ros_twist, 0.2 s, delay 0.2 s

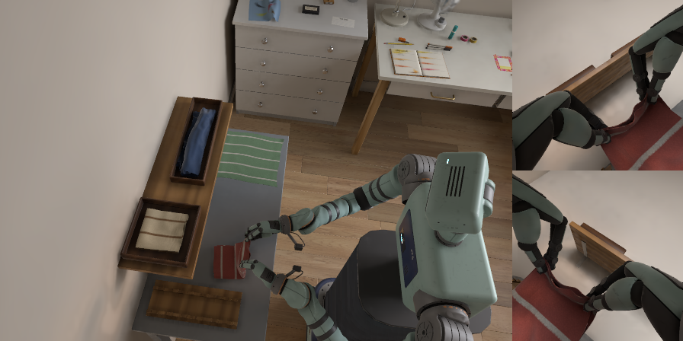R 553 -56 926, 74 32 -59, 60 9 79, 0, tips 14 33 106, 18 43 106, 2 39 106. L 556 32 927, 72 -35 -59, -59 12 -79, 0, tips 11 -31 105, 15 -43 106, 2 -40 106. Base. Camera 515 457 2111, 3 -55 -83, -99 -11 4

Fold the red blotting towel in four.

right_twist: {linear: {x: -0.072, y: -0.001, z: -0.066}, angular: {x: 0.00, y: 0.00, z: 0.00}}
right_gripper: {position: 0.000}
right_thumb: {thumb_x: 0.000, thumb_y: 0.000, thumb_z: 0.000}
right_index: {index_x: 0.000, index_y: 0.000, index_z: 0.000}
right_middle: {middle_x: 0.000, middle_y: 0.000, middle_z: 0.000}
left_twist: {linear: {x: -0.074, y: 0.001, z: -0.068}, angular: {x: 0.01, y: 0.06, z: 0.00}}
left_gripper: {position: 0.000}
left_thumb: {thumb_x: 0.000, thumb_y: 0.000, thumb_z: 0.000}
left_index: {index_x: 0.000, index_y: 0.000, index_z: 0.000}
left_middle: {middle_x: 0.000, middle_y: 0.000, middle_z: 0.000}
cmd_vel: {linear: {x: 0.000, y: 0.000}, angular: {z: 0.00}}
